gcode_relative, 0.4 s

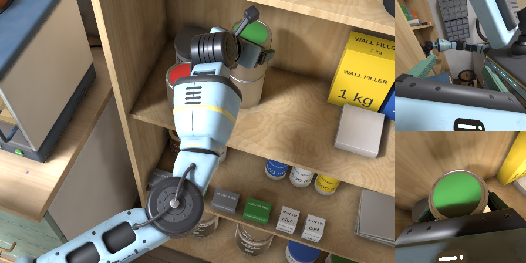R 765 -484 179, 76 -19 -62, -24 -97 0, 95. L 385 106 373, -16 -99 -7, -91 17 -38, 110. Camera 14 -624 992, 51 18 -84, 34 -94 0

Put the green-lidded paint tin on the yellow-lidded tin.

T1 G91 G1 X0.0 Y0.0 Z0.0 A0.0 B0.0 C0.0 S108.2
